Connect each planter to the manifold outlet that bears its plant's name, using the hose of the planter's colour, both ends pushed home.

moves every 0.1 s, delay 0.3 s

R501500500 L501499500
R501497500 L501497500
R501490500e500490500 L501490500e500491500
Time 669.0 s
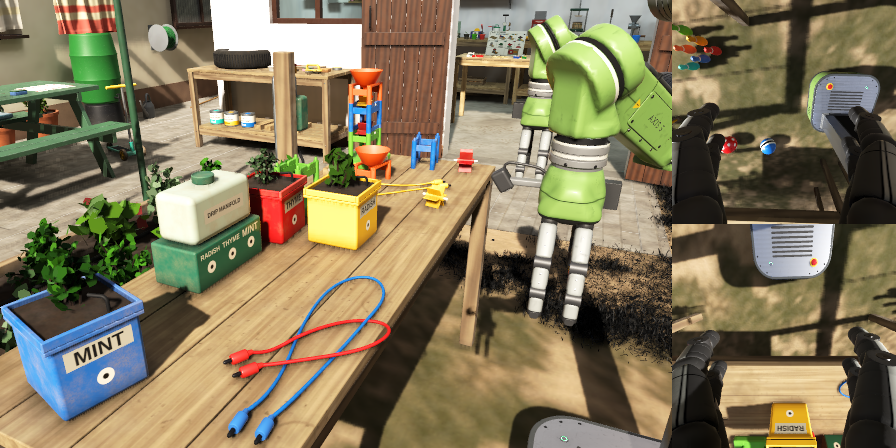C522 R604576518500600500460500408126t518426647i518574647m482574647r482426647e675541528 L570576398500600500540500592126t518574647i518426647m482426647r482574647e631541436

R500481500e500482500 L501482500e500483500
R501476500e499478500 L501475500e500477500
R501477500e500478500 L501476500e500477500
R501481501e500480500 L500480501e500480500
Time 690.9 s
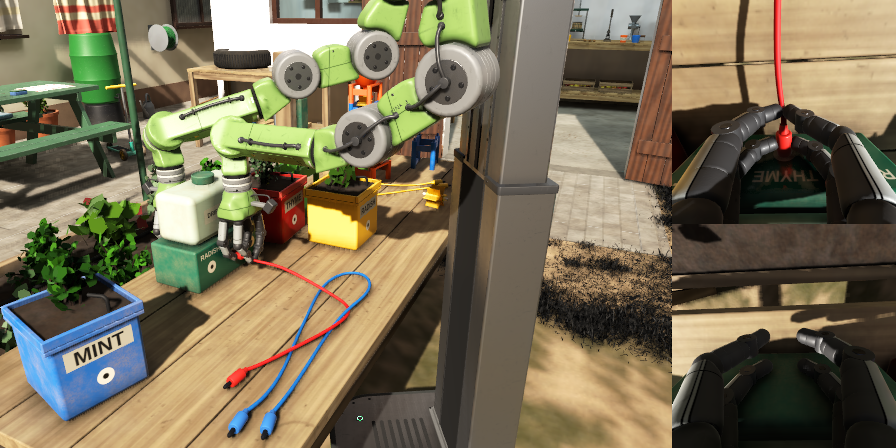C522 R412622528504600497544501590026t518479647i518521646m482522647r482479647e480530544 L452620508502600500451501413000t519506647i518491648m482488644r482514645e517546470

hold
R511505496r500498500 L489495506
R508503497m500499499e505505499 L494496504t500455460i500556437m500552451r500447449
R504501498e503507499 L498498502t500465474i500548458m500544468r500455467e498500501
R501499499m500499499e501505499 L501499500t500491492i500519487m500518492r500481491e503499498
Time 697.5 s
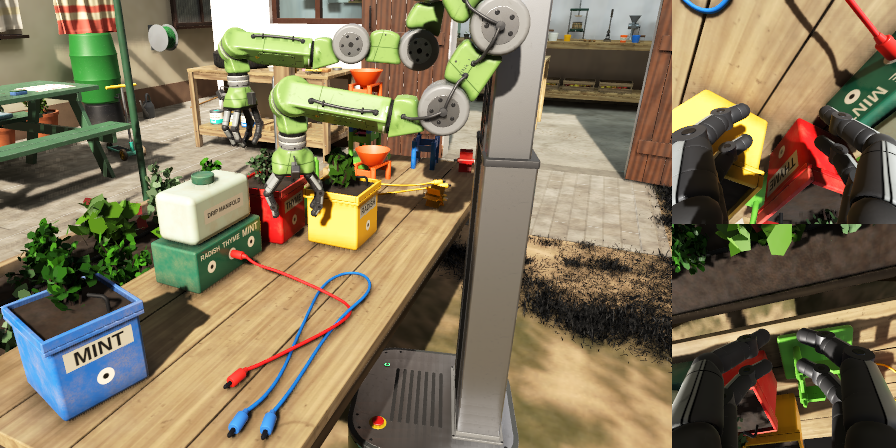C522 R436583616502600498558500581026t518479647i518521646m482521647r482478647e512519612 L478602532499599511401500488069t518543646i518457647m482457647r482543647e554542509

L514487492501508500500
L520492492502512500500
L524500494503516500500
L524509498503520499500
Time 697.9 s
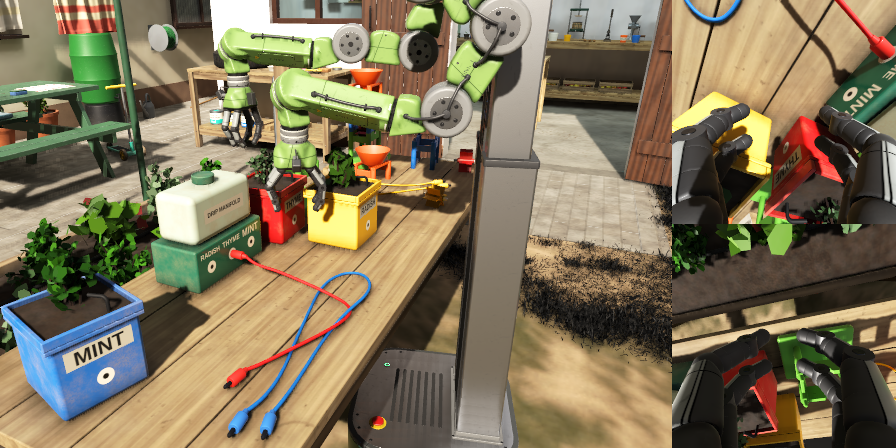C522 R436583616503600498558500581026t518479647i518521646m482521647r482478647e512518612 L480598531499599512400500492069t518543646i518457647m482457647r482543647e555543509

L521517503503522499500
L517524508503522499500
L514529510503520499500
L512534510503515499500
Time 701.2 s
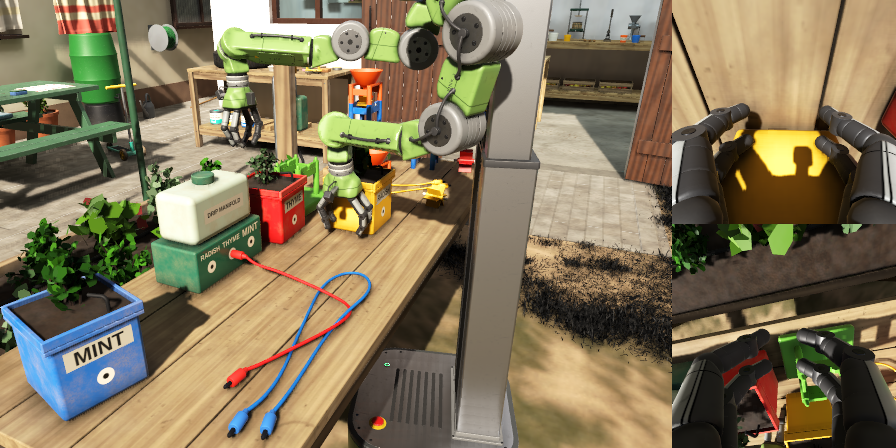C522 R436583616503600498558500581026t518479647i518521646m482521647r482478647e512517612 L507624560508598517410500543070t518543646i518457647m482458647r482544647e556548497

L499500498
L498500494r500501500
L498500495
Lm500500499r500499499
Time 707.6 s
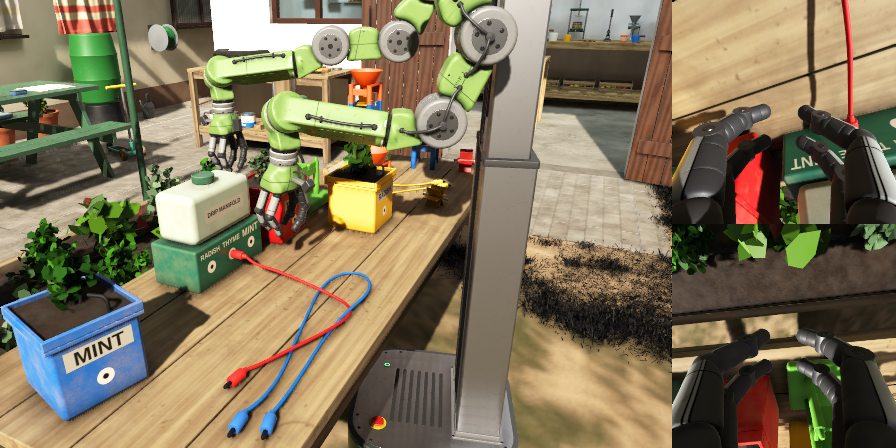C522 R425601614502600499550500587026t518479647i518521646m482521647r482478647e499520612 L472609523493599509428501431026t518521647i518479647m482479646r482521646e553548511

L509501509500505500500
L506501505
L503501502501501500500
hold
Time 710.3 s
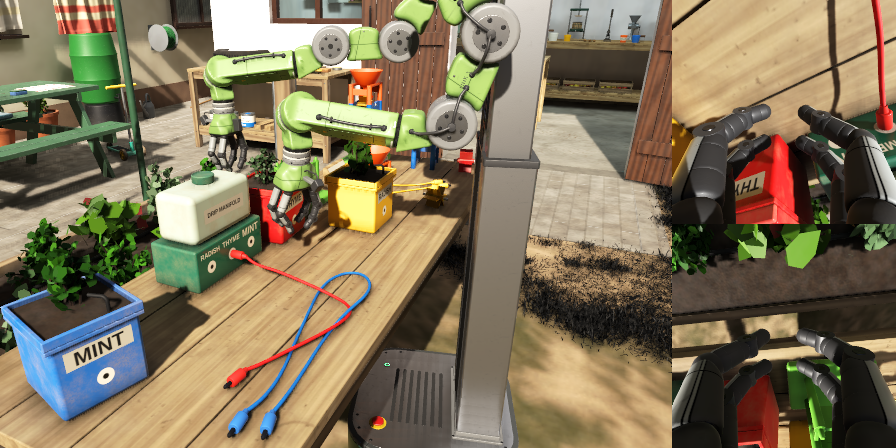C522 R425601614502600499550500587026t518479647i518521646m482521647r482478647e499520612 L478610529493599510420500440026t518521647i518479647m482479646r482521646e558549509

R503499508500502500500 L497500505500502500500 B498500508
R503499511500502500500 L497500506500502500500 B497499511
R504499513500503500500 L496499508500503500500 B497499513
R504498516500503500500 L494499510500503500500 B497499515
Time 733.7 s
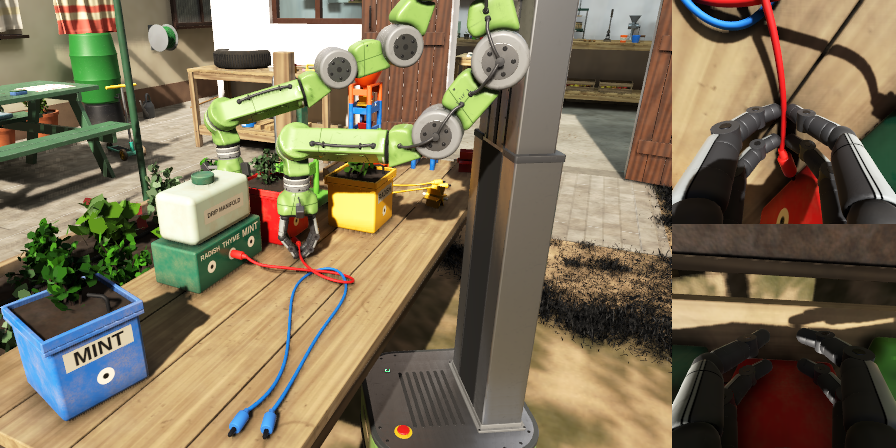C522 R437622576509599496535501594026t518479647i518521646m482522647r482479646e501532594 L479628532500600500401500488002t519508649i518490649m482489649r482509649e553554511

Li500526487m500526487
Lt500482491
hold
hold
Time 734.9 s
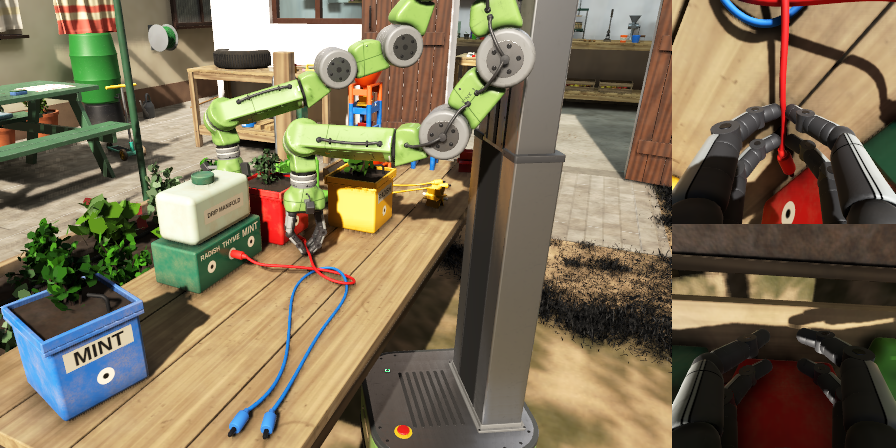C522 R437622576509599496535501594026t518479647i518521646m482522647r482479646e501532594 L484626533500600500403500477001t518507648i518490648m482489648r482509648e556554510

L513506503500491500500e507501497
L506509501
Lt500490494i500517491m500517491r500483491
L501502500t500503497i500501496m500502496r500500496
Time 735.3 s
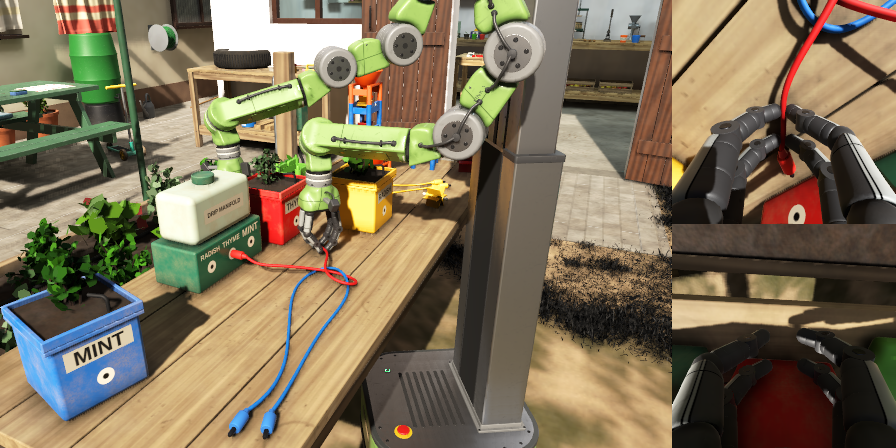C522 R437622576509599496535501594026t518479647i518521646m482522647r482479646e501531594 L492626535500600500410500457002t518507648i518490648m482489648r482509648e563553508

Lt500513498i500490498m500491498r500511498
Lt500514499i500487499m500488499r500514499
Lt500513501m500487501r500514501
Li500494501m500490501
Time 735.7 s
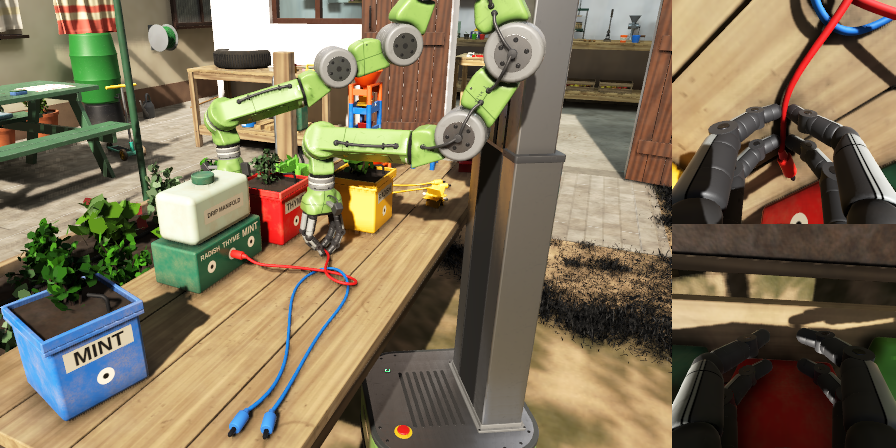C522 R437622576509599496535501594026t518479647i518521646m482522647r482479646e501531594 L493628536500600500410500456004t519510646i518490646m482489646r482509647e564554507

Lt500500501i500499500r500506500
Lt500498500
Lt500497500r500499500
Lt500495499i500506499m500505499r500493499
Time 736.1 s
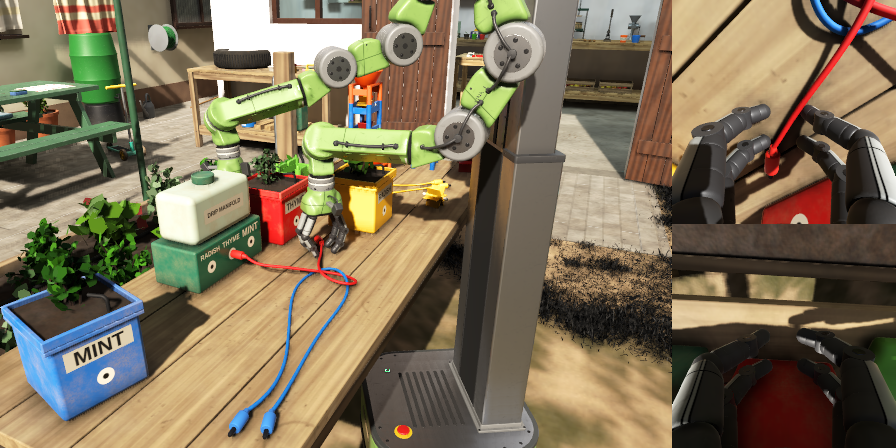C522 R437622576509599496535501594026t518479647i518521646m482522647r482479646e501531594 L493628536500600500410500456030t519525647i518478646m482477646r482523647e564554507

Lt500490497i500513496m500514496r500485496
Lt500486495i500520493m500522493r500479493
Lt500503500i500495501m500499501r500503501
Lt500509503m500491504
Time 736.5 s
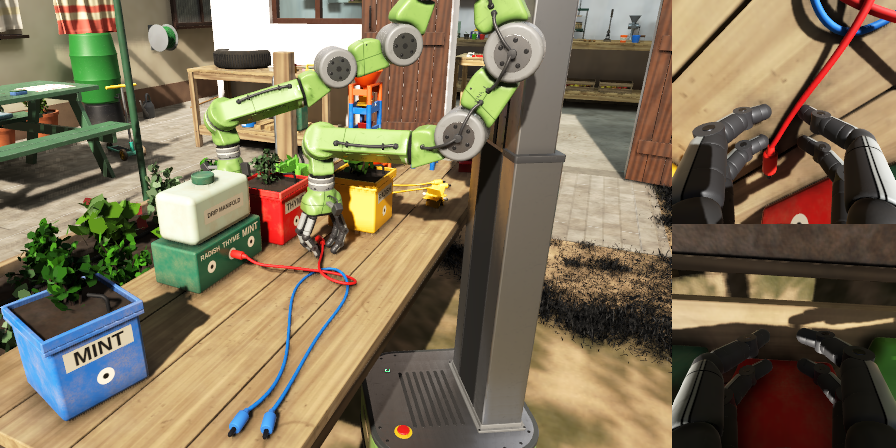C522 R437622576509599496535501594026t518479647i518521646m482522647r482479646e501531594 L493628536500600500410500456023t519520646i518481646m482477646r482521646e564554507

Lt500511503i500486504m500487504r500513504
Li500494502m500494502r500506502
Lt500501500r500502501
Lt500498499
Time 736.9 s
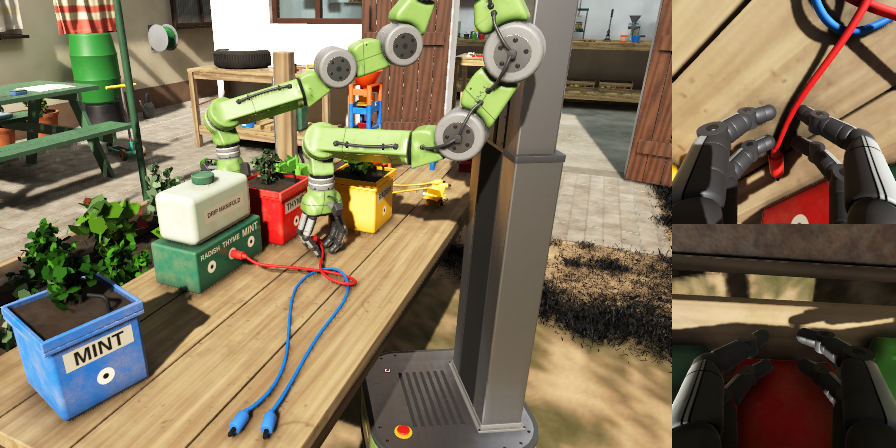C522 R437622576509599496535501594026t518479647i518521646m482522647r482479646e501531594 L493629536500600500410500456023t519521646i518482645m482481646r482518646e564554507

Lt500498500
L501496500m500497500
L501490501t500499500
L501477504m500499500
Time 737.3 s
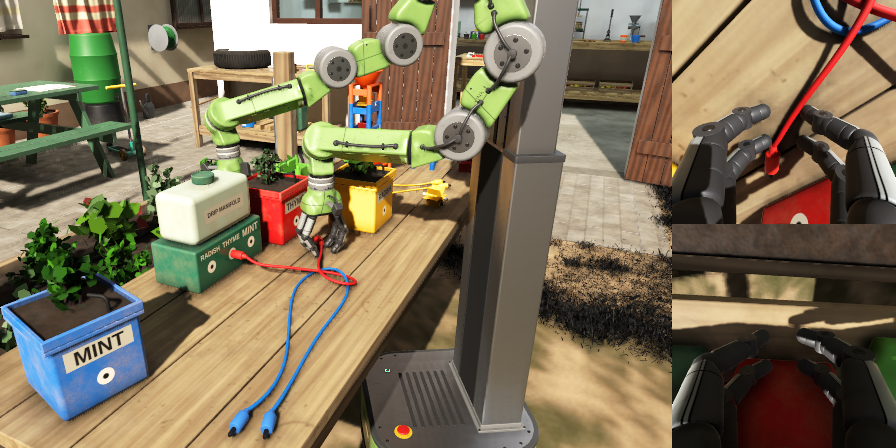C522 R437622576509599496535501594026t518479647i518521646m482522647r482479646e501531594 L493628536500600500410500456028t519523647i518478647m482479647r482522647e564554507

L502466508m500501500
L503464512500501499500m500502500
L504471514499502499500
L502486513
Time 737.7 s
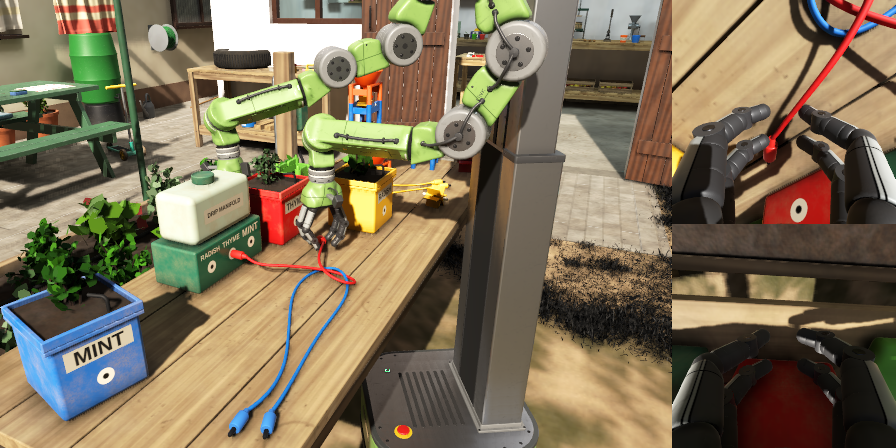C522 R437622576509599496535501594026t518479647i518521646m482522647r482479646e501531594 L493622537500600500410500456027t519522647i518478647m482477647r482522647e564553507

L500500511
L498509508
L499513504
L500511501
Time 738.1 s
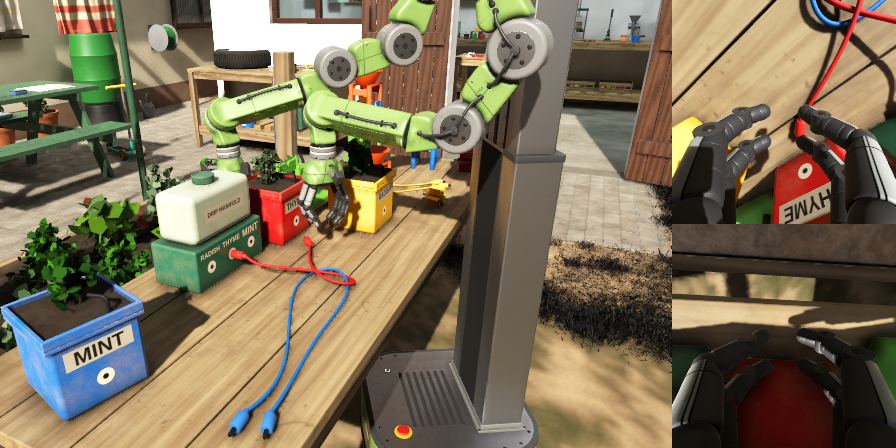C522 R437622576509599496535501594026t518479647i518521646m482522647r482479646e501531594 L494613542500600499409500457027t519522647i518478647m482478647r482522647e563550508

hold
L501500500
hold
L501499500500501500500
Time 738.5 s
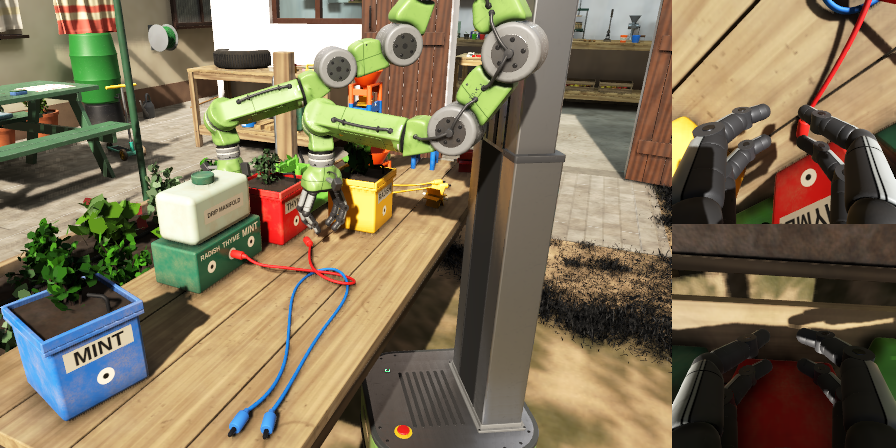C522 R437622576509599496535501594026t518479647i518521646m482522647r482479646e501531594 L493617543501600499409500458027t519522647i518478647m482478647r482522647e561552508

L499498500500502501500
L497497500500503501500
L493497500499505503500
L489497500498508504500
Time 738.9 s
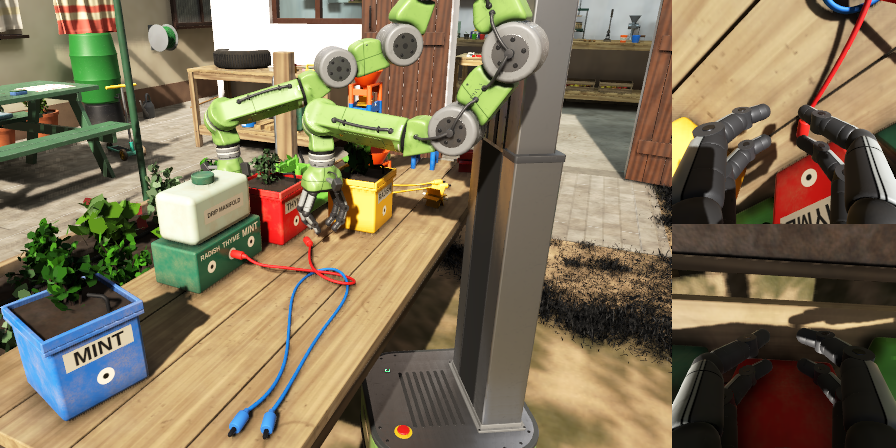C522 R437622576509599496535501594026t518479647i518521646m482522647r482479646e501531594 L493617543501600499409500458027t519522647i518478647m482478647r482522647e561552508

L489499500499508504500
L492501499499506503500
L497502499499503502500
L499501500
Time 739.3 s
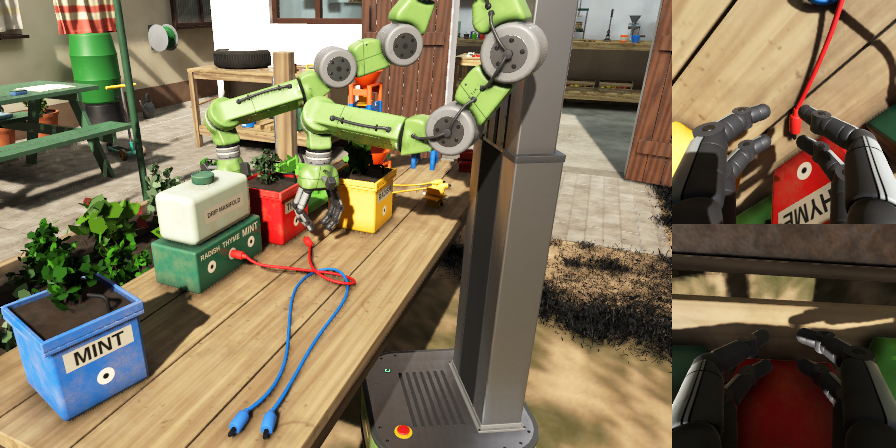C522 R437622576509599496535501594026t518479647i518521646m482522647r482479646e501531594 L489616543496600498406496466027t519522647i518478647m482478647r482522647e560551509

hold
hold
L501505500501499501500
L500512499501498501500
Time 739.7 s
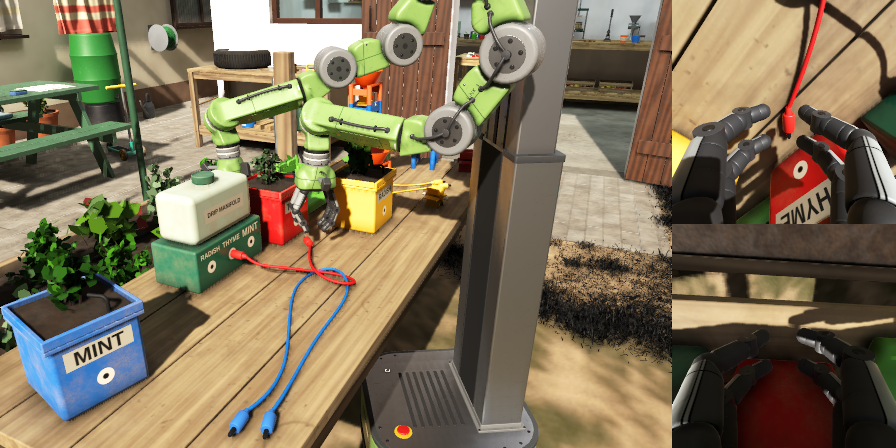C522 R437622576509599496535501594026t518479647i518521646m482522647r482479646e501531594 L488617543494600497405493470027t519522647i518478647m482478647r482522647e560552509

L499519499500498500500
L499522499500498500500t500497500i500503500m500503500r500496500
L500520500t500495500i500505500m500506500r500494500
L501515500t500495500i500505500r500494500
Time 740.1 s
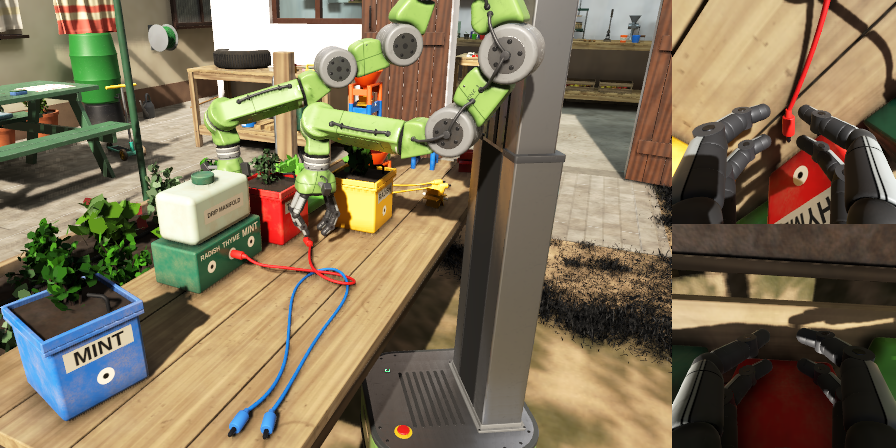C522 R437622576509599496535501594026t518479647i518521646m482522647r482479646e501531594 L487620543493600498405493468027t519522647i518478647m482478647r482522647e560552509

L500508500t500495500i500505500m500506500r500497500
Lt500495500i500505500m500506500r500500499
Lt500495500i500505500m500506500
Lt500495500i500506500m500500499
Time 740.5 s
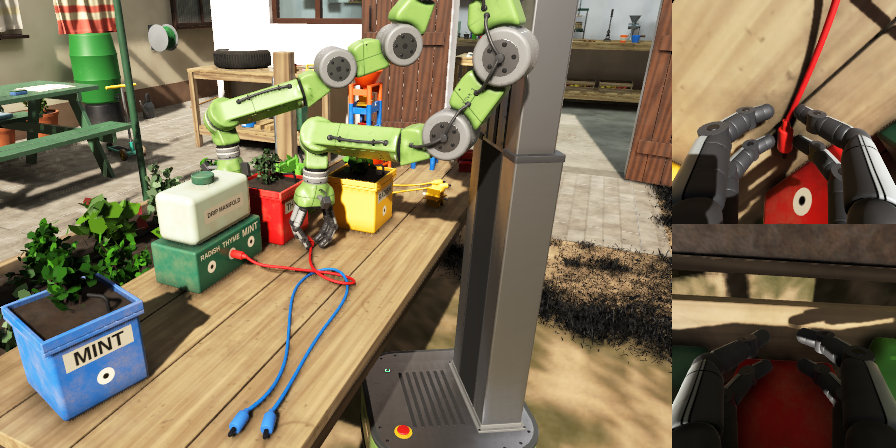C522 R436622576509599496535501594026t518479647i518521646m482522647r482479646e501531594 L487628543494600497406493467018t519517647i518483647m482483647r482517647e559554510

Lt500495500i500506500m500499499
Lt500495500i500506500r500500501
Lt500495500i500506500r500501500
Lt500494500i500506500
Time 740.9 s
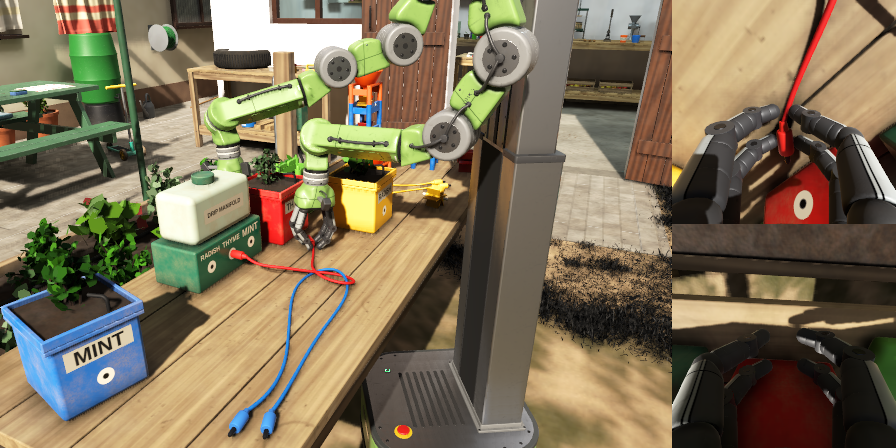C522 R437622576509599496535501594026t518479647i518521646m482522647r482479646e501531594 L487628543493600498406493467006t519511647i518489647m482486647r482518646e559554510

Lt500493499i500507499
Lt500498499i500508499
Lt500487494i500518491m500515495r500485495
Lt500477487i500531480m500528486r500471487
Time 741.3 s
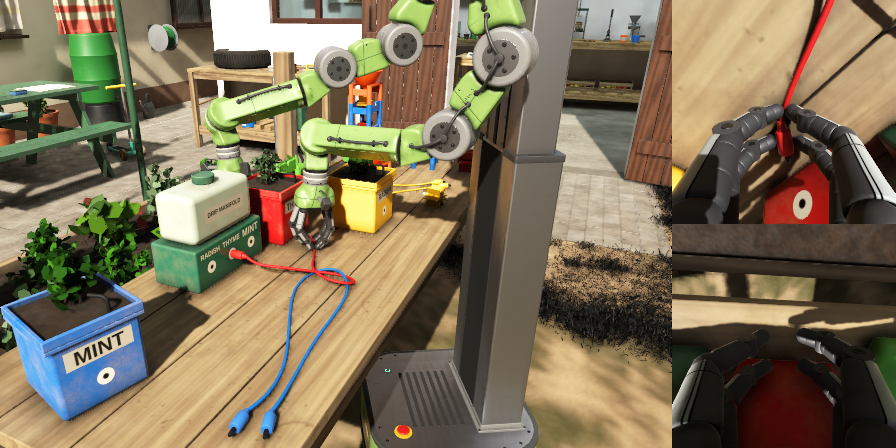C522 R437622576509599496535501594026t518479647i518521646m482522647r482479646e501531594 L487628543493600497406493467000t519508648i518492648m482485646r482519646e559554510

Lt499469481i500540470m500536478r500463479
Li500539471
L501499500r500465480
L501494500
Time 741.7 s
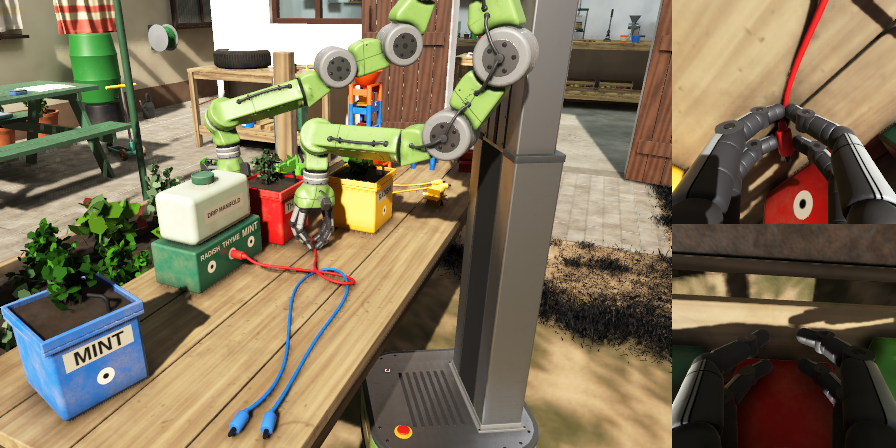C522 R437622576509599496535501594026t518479647i518521646m482522647r482479646e501531594 L487628543494600497406493467000t519507648i518494648m482488646r482516646e559554510

L502487500
L503478499500498500500
L504471498500497500500
L506467498500495500500
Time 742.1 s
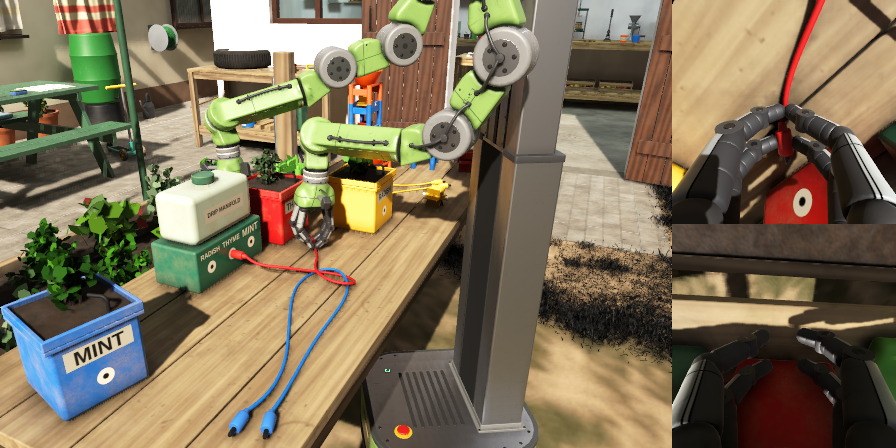C522 R437622576509599496535501594026t518479647i518521646m482522647r482479646e501531594 L487627543493600497406493467000t519507648i518494648m482488646r482515645e559554510

L507466499500494499500
L505469503500492499500
L502474507501491499500
L502483512501490499500
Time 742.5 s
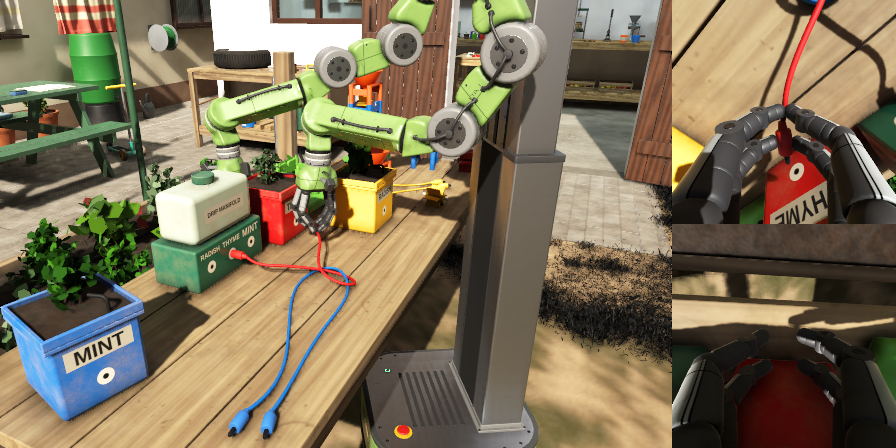C522 R437622576509599496535501594026t518479647i518521646m482522647r482479646e501531594 L489615542493600497408493462000t519507648i518494648m482488646r482515645e561552508

R501499500 L503490516501487499500
R501493500 L503497516501482499500
R501486500 L501500515502477498500
R500478499 L499504512503476498500
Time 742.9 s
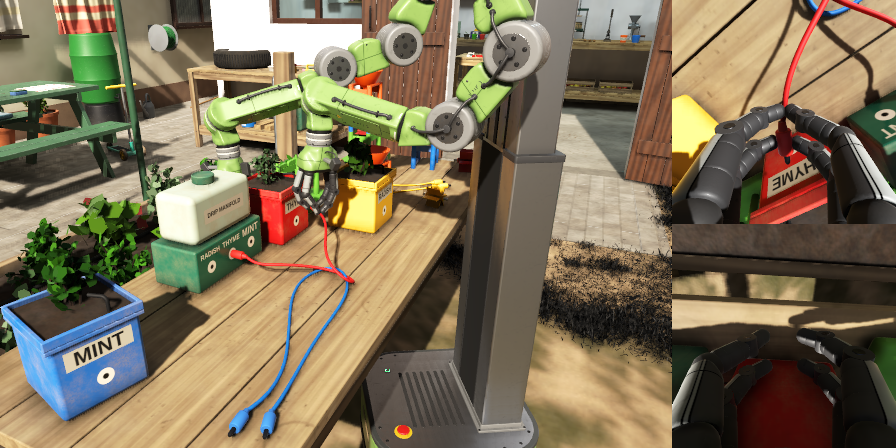C522 R437622576509599496535501594026t518479647i518521646m482522647r482479646e501531594 L490606546495600498413494450000t519507648i518494648m482488646r482515645e560550509

R501474499500501500500 L497507509503477499500
R501482498500502500500 L497513507502481500500
R503497498501503499500 L499518506501486500500
R504513498 L500523505501492500500
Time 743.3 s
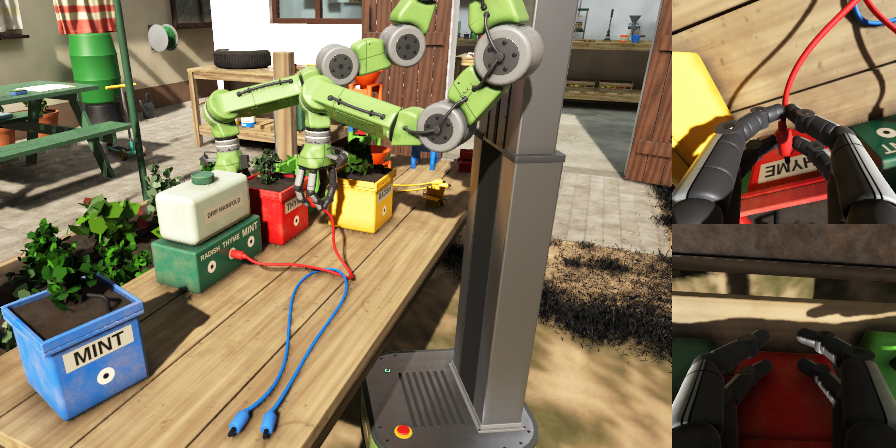C522 R436616576509600496535501593026t518479647i518521646m482522647r482479646e502530594 L489606551498600499433498426000t519507648i518494648m482488646r482515645e557551511

R503522498 L500525503501495500500
R502522499 L501522501
R502516499 L501516500
R502508500 L501508500
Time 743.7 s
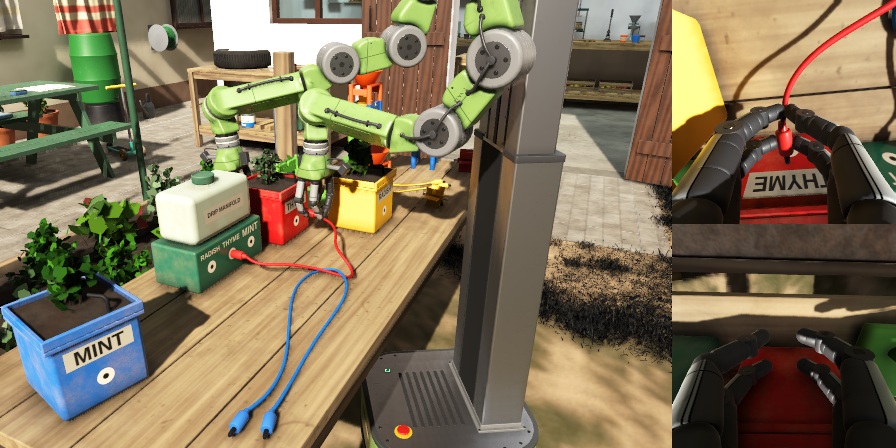C522 R437616575510599496538500592026t518479647i518521646m482522647r482479646e503529594 L489615554498600500447499415000t519507648i518494648m482488646r482515645e555553512

hold
hold
hold
hold
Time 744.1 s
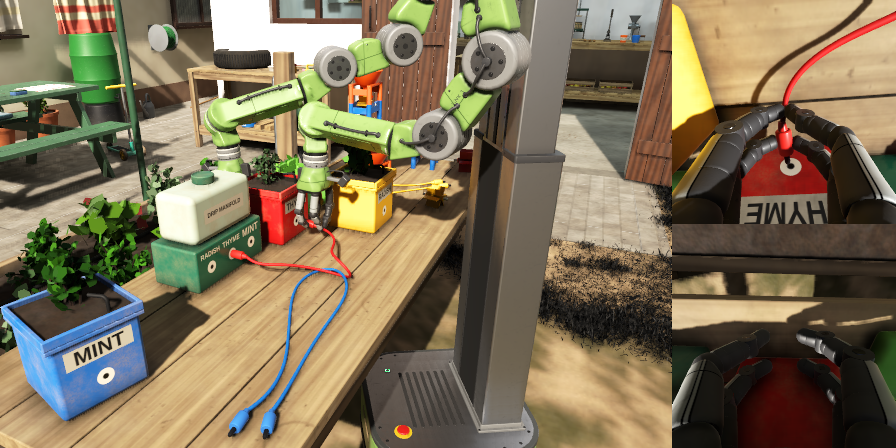C522 R437622575510599496538500592026t518479647i518521646m482522647r482479646e501531594 L488621554498600501449500414000t519507648i518493648m482488646r482515645e555555512

hold
hold
hold
L501500499
hold
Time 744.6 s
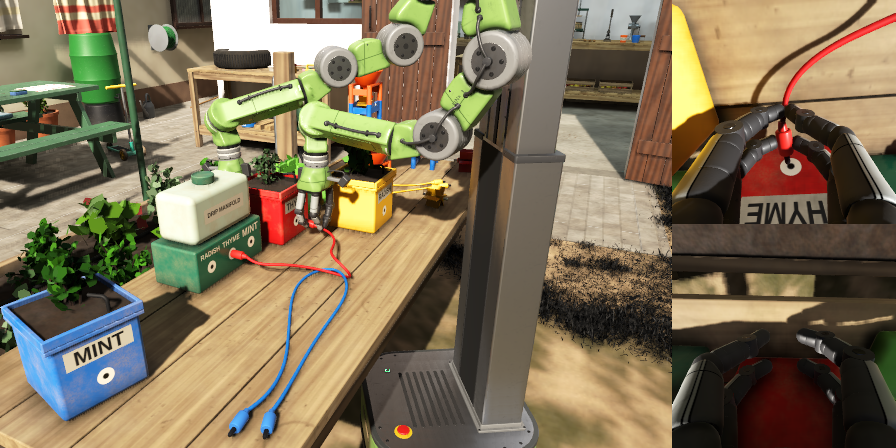C522 R437622575510599496538500592026t518479647i518521646m482522647r482479646e501531594 L488620554498600501449500414000t519507648i518493648m482488646r482515645e555555512

hold
L500499500
R501499500500501500500 L499498500499501498500
R500499500 L498497499498503494500
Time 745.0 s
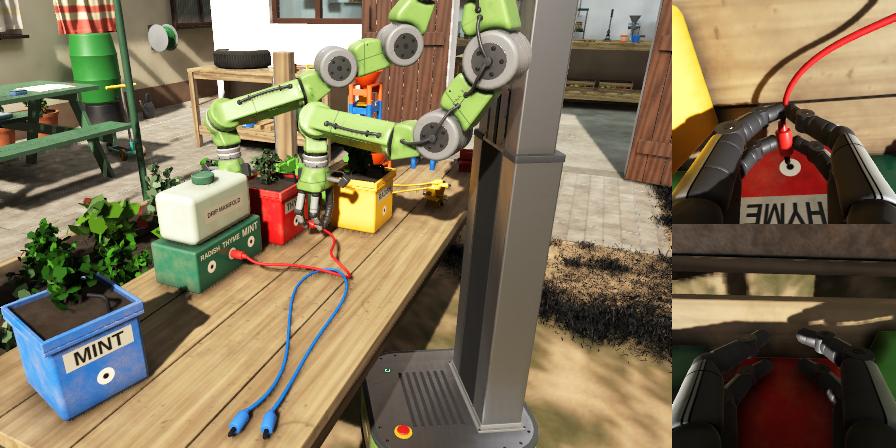C522 R437622575510599496538500592026t518479647i518521646m482522647r482479646e501531594 L488621554498600501449500414000t519507648i518493648m482488646r482515645e555555512

L497497499497504494500
R501500500
R503499499 L498499501
R504499498 L497499501500500500500
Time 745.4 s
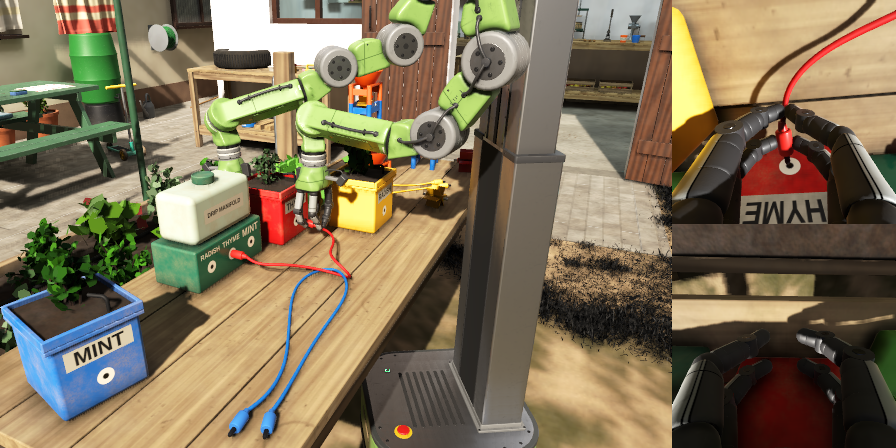C522 R437622575510599496539500592026t518479647i518521646m482522647r482479646e501531594 L488620553501600500447500415000t519507648i518493648m482488646r482515645e553554514

R504499498 L497499502
R504499499 L497500502501500501500
L496500502502500503500
R502499500 L495498502503500506500
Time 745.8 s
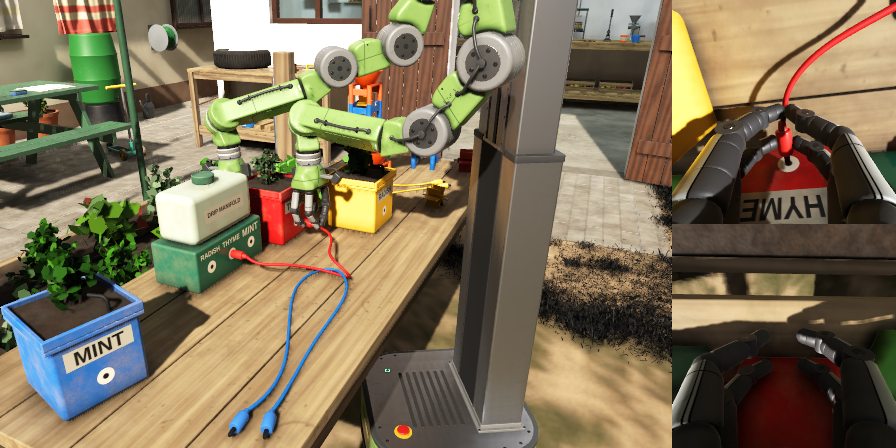C522 R438622575510599496539500592026t518479647i518521646m482522647r482479646e502531594 L486620554504600498445500416000t519507648i518493648m482488646r482515645e550554515

L495496503502500506500
hold
L496495502501500503500
hold
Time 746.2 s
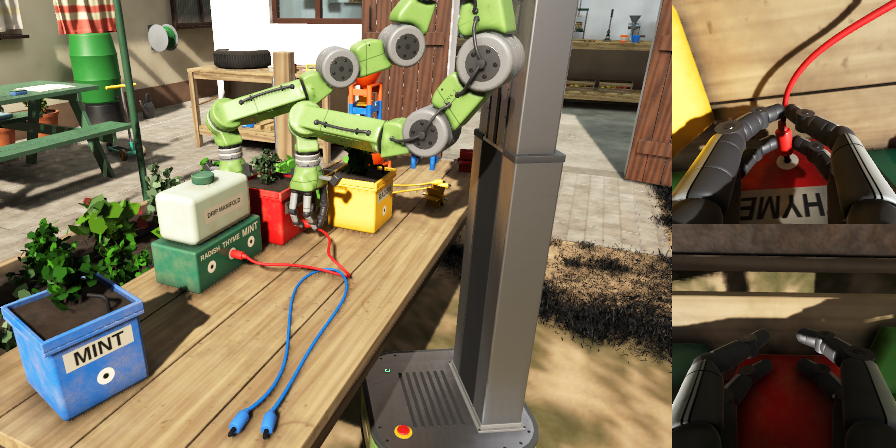C522 R438622574510599496539500592026t518479647i518521646m482522647r482479646e502531594 L485620554501600500445500417000t519507648i518493648m482488646r482515645e551554515

R502500500
hold
L496495503501500503500t500461469i500550452m500547461r500453463
R504500499 L494494504502500504500t500455460i500555437m500553448r500446450
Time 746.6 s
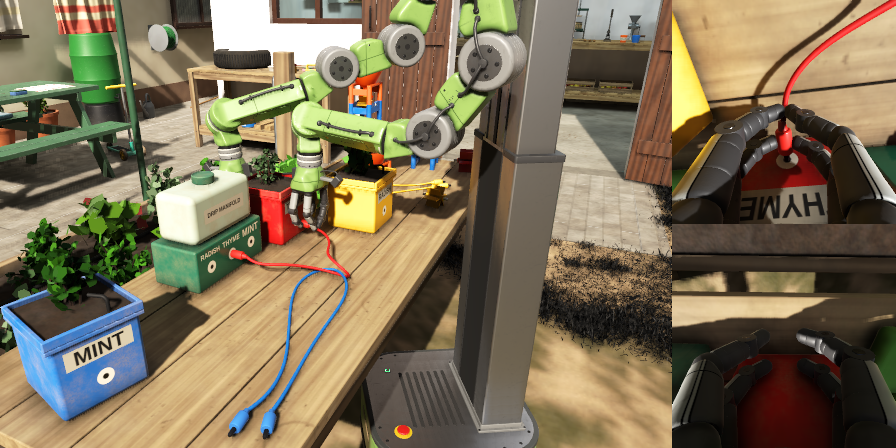C522 R438622574510599496539500592026t518479647i518521646m482522647r482478646e502531594 L485621554499600500445500417000t519507648i518493648m482487646r482515646e552555514

R505501499 L491493504502500505500t500454458i500555435m500554446r500446448
R507502498 L489492505
R509503497 L488491506t500455459
R511504497m500499499 L488491506t500455460
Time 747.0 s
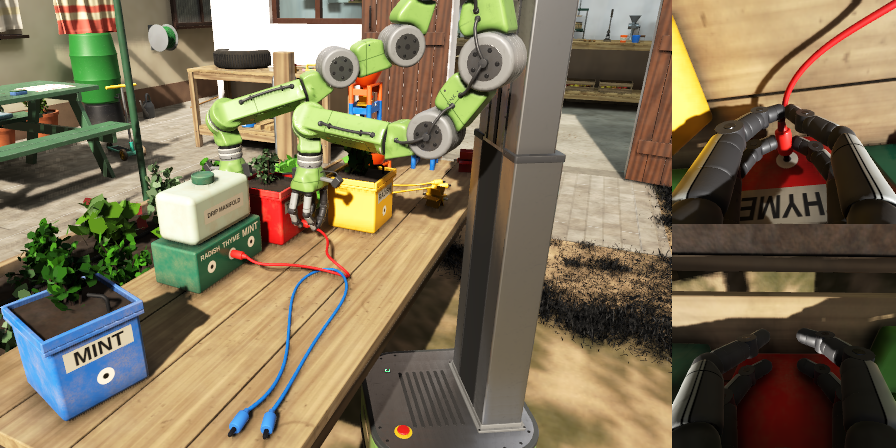C522 R438622574510599496540500592026t518479647i518521646m482522647r482478646e502531594 L484621554497600501445499417000t519506647i518494647m482487645r482514645e552555514

R514505496 L486491507i500554437r500447449
R517506496 L484490507
R518506495r500500501 L484490507
R519506495 L484489507502500504500
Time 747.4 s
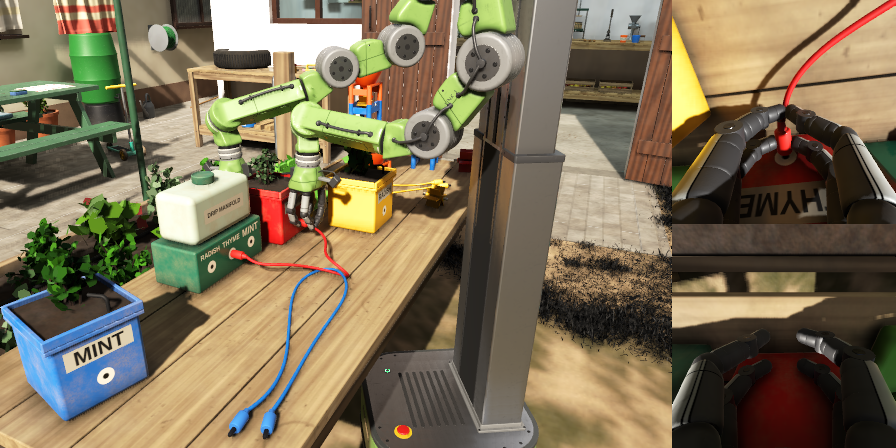C522 R438622574509599496540500592026t518479647i518521646m482522647r482478646e503531593 L483621555497600501445499417000t519507646i518495647m482487645r482514645e552555514

Rm500499500
hold
hold
R521507494 L484489507
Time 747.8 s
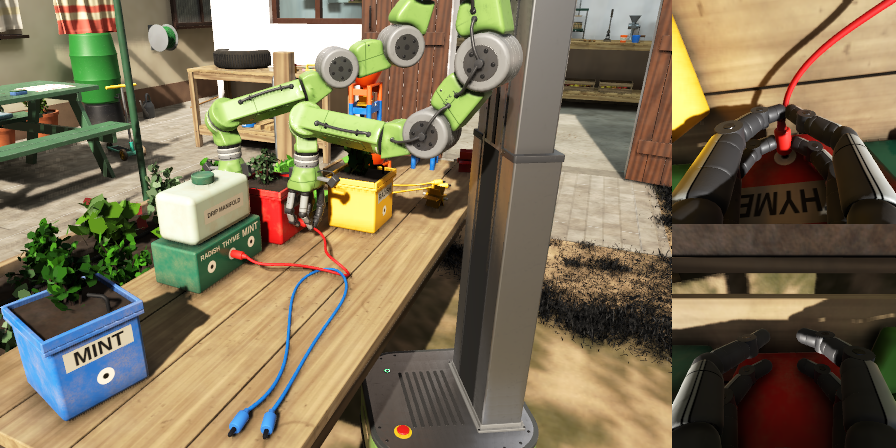C522 R438622574509599496540500592026t518479647i518521646m482522647r482479647e503531594 L483621555498600501445500416000t519507646i518495647m482487645r482513645e551555515

R522507494 L483490508
R523508493 L482489508
R502498500500500500500m500498499r500501500 L502499499500500500500
hold
Rm500498499r500501499
